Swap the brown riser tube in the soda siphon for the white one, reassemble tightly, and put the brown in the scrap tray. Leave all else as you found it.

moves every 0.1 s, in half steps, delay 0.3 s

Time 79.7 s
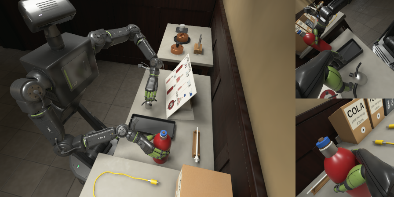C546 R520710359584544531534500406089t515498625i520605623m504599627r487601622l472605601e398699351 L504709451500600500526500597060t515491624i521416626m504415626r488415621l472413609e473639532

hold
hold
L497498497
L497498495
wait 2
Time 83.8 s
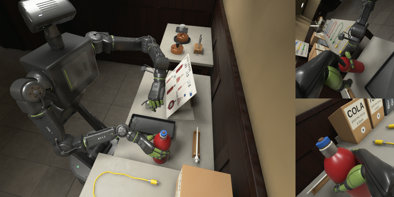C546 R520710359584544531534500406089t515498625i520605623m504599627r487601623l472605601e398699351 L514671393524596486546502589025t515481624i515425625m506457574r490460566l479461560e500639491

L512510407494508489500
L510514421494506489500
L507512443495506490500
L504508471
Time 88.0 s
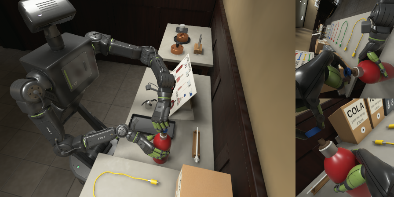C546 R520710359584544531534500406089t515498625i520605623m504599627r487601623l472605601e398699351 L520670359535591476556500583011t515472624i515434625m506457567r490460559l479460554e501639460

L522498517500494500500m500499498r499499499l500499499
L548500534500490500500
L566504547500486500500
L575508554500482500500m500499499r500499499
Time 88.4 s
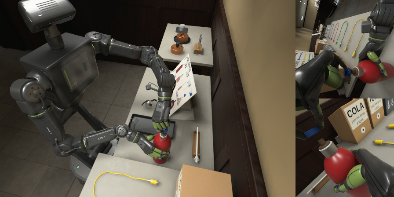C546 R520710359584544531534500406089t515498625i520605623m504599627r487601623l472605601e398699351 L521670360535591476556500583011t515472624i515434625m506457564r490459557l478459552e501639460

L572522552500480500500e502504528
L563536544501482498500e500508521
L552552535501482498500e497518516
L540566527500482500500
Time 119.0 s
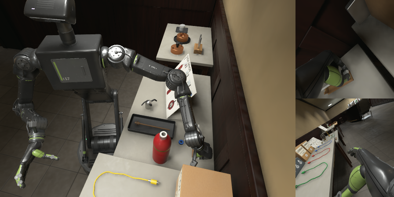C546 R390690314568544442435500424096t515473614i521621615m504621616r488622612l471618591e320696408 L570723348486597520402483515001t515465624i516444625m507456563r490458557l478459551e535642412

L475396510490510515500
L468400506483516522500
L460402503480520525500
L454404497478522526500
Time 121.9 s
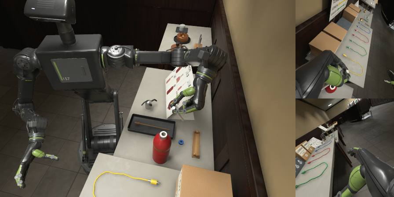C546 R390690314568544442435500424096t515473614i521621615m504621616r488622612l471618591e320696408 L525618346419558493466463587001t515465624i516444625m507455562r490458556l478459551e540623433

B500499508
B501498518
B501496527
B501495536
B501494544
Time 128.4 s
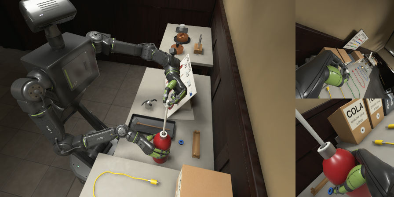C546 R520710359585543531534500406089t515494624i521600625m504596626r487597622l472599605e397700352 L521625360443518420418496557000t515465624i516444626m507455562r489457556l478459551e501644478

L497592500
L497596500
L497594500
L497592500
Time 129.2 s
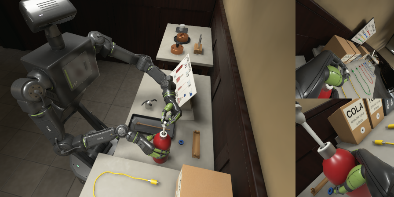C546 R520710359585543530534500406089t515494624i521600625m504596626r487597622l472599605e397700352 L522662360443518420418496557000t515465624i516444626m507455562r489457556l478459551e493665478

L499508502
hold
hold
hold
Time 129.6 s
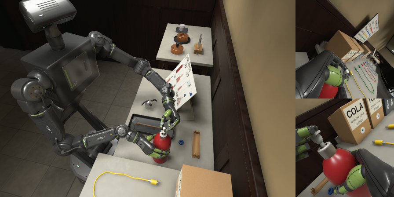C546 R520710359585543531534500406089t515494624i521600625m504596626r487597622l472599605e397700352 L522672360443518420418496557000t515465624i517444626m507455562r489457556l478459551e489671477

hold
hold
Rt500540500i500483503 L497496503
hold
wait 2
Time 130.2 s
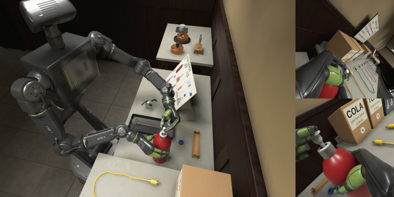C546 R520710359585543531534500406089t515494624i521600625m504596626r487597622l472599605e397700352 L522672360443518420418496557001t515465624i517444626m507455562r489457556l478459551e489671477

L498506499503500503500
L500512497505500504500
L500514497
L498514499502500501500
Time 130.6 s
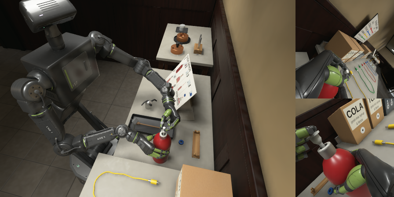C546 R520710359585543531534500406089t515494624i521600625m504596626r487597622l472599605e397700352 L522672360443518420418496557001t515465624i517444626m507455562r489457556l478459551e489671477

L497516500
L497516500
L497516500
L497514500
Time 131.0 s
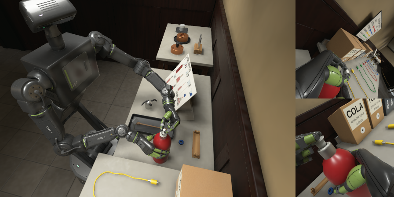C546 R520710359585543531534500406089t515494624i521600625m504596626r487597622l472599605e397700352 L522675360443518420418493557001t515465624i517444626m507455562r489457556l478459551e489671476

L497508500
hold
hold
hold
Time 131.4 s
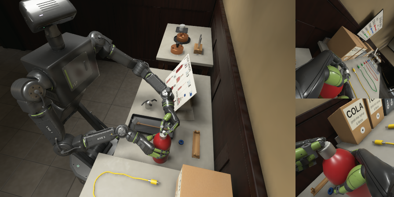C546 R520710359585543531534500406089t515494624i521600625m504596626r487597622l472599605e397700352 L522679360443518420418493557001t516465624i517444625m507455562r489457556l478459551e487673476

Lt502489497i501511496
Lt500496499i500504499
Lt500501500i500499500
Lt500503500i500497500
Lt500505500i500495500
Lt500510500i499488499m500501505r500502504l500501502
Lt499508500i498488499m500501504r500501504l501502505
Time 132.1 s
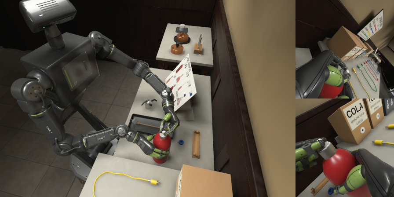C546 R520710359585543531534500406089t515494624i521600625m504596626r487597622l472599605e397700352 L522679360443518420418493557002t516466624i517443626m507455562r489457556l478459551e487674476

Lt500504500i498489499m500501508r500502507l500501504
Lt499500500i498496500m500500506
Li500501500m500500506r500500504l500500502
Rt499539500i500484503 Li500503501m500500502r500500502
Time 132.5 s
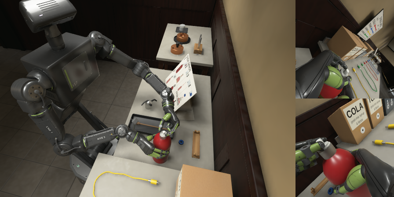C546 R520710359585543531534500406089t515494624i521600625m504596626r487597622l472599605e397700352 L522679360443518420418493557014t516475624i516433625m507456566r490459558l478460553e487674476

Lm500500502r500500502
Lm500500502r500500502l501500502
Lr500500502
L500496503
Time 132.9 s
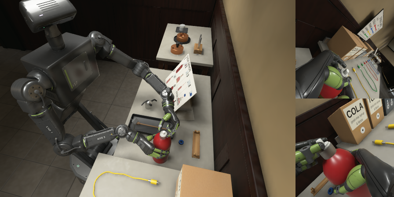C546 R520710359585543531534500406089t515494624i521600625m504596626r487597622l472599605e397700352 L522679360443518420418493557016t515475624i515430625m507456572r490459564l478460557e487674476

L514490520l500500501
L527484539501502498500t500506500i500494500
L530484542505506488500t500507500l500501501
L527486536508510478500i500494500
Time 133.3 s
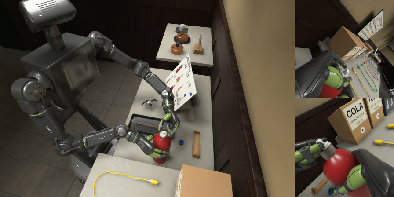C546 R520710359585543531534500406089t514494624i521600625m504596626r487597622l472599605e397700352 L522679360443518420418493557015t515475624i515432626m507456574r490459566l479460559e487674476

L524492534512512474500
L524494534513514469500
L525494532513516466500
L523496531513516466500e518468500
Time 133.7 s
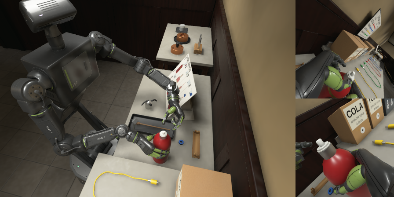C546 R520710359585543531534500406089t514494624i521600625m504596626r487597622l472599605e397700352 L529677369441528424421499561025t515481624i515425626m507456574r490459566l478461560e489671479

Rt501539501i500485503m500480499 L522502527513514469500
L520508523513514469500
L517514520515514468500
L515516516515514468500
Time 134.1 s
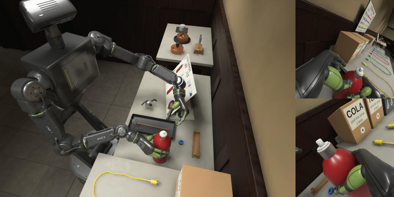C546 R520710359585543531534500406089t514494624i521600625m504596626r487597622l472599605e397700352 L534677376443549435429510570026t515481624i515425626m507456574r490459566l478461560e493665480

L515520510515514468500
L512524505513516466500
L510532501513516466500
L510534498513514466500
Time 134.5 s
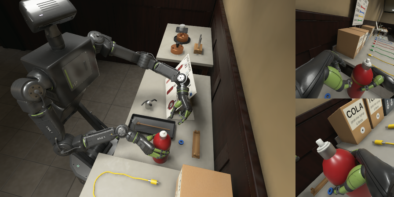C546 R520710359585543530534500406089t514494624i521600625m504595626r487597622l472599605e397700352 L539681381450568446440518578026t515481624i515425626m507456574r490459566l478461560e495660479

L510536498513514469500
L508536499513514469500
L507536498515514468500
L508536499513514466500
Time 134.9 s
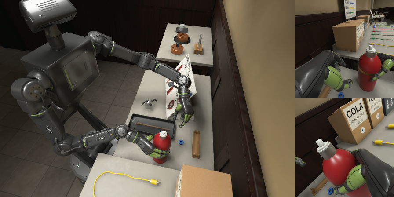C546 R520710359585543530534500406089t514494624i521600625m504595626r487597622l472599605e397700352 L542689382464584459454522586026t515481624i515425626m507456574r490459566l478461560e496659475

L508538499513516466500
L507538498512516468500
L508538497512514468500
L508540499515514468500e501496490
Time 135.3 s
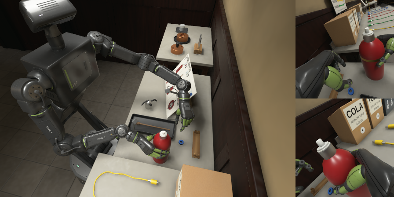C546 R520710359585543530534500406089t514494624i521600625m504595626r487597622l472599605e397700352 L545698382481594472469522593026t515481624i515425626m507456574r490459566l478461560e496659472

L507538498515514468500e501498490
L508536499512514468500
L506540500512514468500
L506540500513514466500
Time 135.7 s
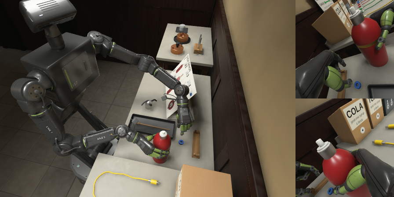C546 R520710359585543530534500406089t514494624i521600625m504595626r487597622l472599605e397700352 L548708382502599483485517597026t515481624i515425626m507456574r490459566l478461560e496659470

L506540500515516468500
Rt502539501i500486503 L506542500513516469500
L506542500511512472500
L503544500510510477500
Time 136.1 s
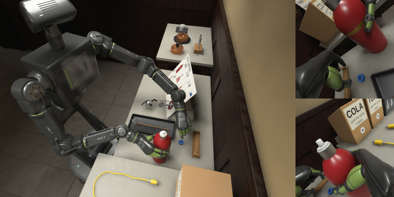C546 R520710359585543530534500406089t514494624i521600625m504595626r487597622l472599605e397700352 L551716382524597491499509600026t515481624i515425626m507456574r490459566l478461560e495661468

L502548501505506486500
L499550502
L499530502
L500508500
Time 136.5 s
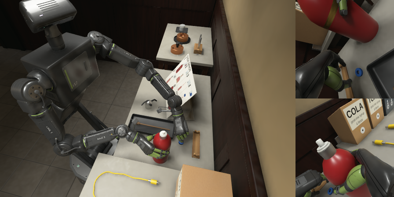C546 R520710359585543530534500406089t515494624i521601625m504595626r487597622l472599605e397700352 L553726382541591496509500600026t515481624i515425626m507456574r490459566l478461560e493664466

hold
hold
L496510502i500501500
L496524502
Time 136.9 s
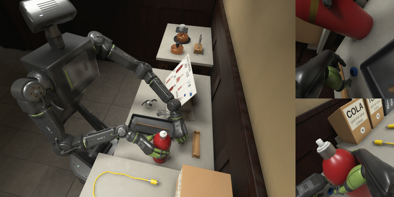C546 R520710359585543530534500406089t515494624i521601625m504595626r487597622l472599605e397700352 L554732382542591496509500600026t515481624i515425626m507456574r490459566l478461560e491667463

L497528500
L498524499t500499500
L497516500
hold
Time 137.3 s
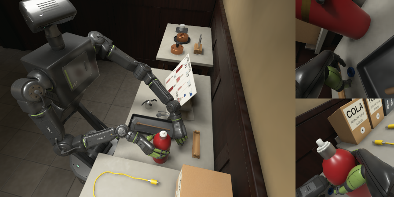C546 R520710359585543530534500406089t515494624i521601625m504595626r487597622l472599605e397700352 L553736382542591496509500600025t515482624i515425626m507456574r490459566l478461560e490668461

hold
Lt500495500i500506500
hold
hold
Lt500496500i500507499
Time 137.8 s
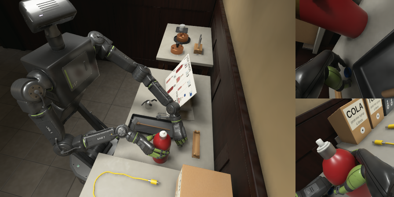C546 R520710359585543530534500406089t515494624i521601625m504595626r487597622l472599605e397700352 L553739382542591496509500600024t515481624i515426626m507456574r490459566l478461560e489669459

Lt500496500i500507500
hold
Lt501500500i501501500
Lt501495499i501506498m500500499r500500499l501500499
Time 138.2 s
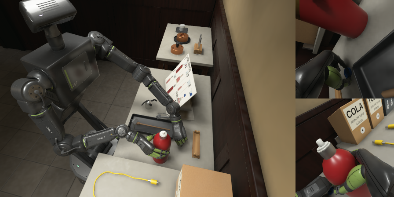C546 R520710359585543530534500406089t515493624i521601625m504595626r487597622l472599605e397700352 L553739382542591496509500600017t515476624i515431626m507456574r490459566l478461560e489669459

Lt501489497i502511496m500500497r500500497l501499497
Ri500487503m500481499 Lt501485496i502515495
Lm500500497r500500497
L497486500t502485496m500500497r500500497l501500498
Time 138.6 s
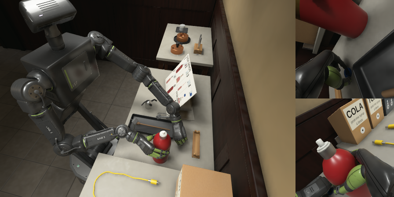C546 R520710359585543530534500406089t515493624i521601625m504595626r487597622l472599605e397700352 L553739382542591496509500600015t515475624i515434626m507456574r490459566l478461559e489669459

L497472500m500500497l501500498
L499462502t501490498i501509498m500500497r500500497l500500498
L499466502t501495499i501505499m500500497r500500497l500500498
L497478500m500500497l500500498
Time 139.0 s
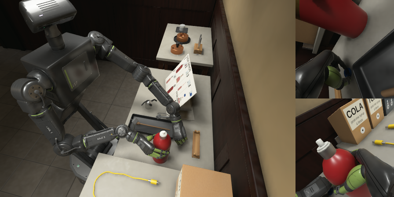C546 R520710359585543530534500406090t515494624i521602625m504595626r487597622l472599605e397700352 L553738382542591496509500600012t515473624i515436625m507456570r490459563l479460556e489669459

Li501506499m500500497r500499498l500499498
L499496502t500494499
hold
hold
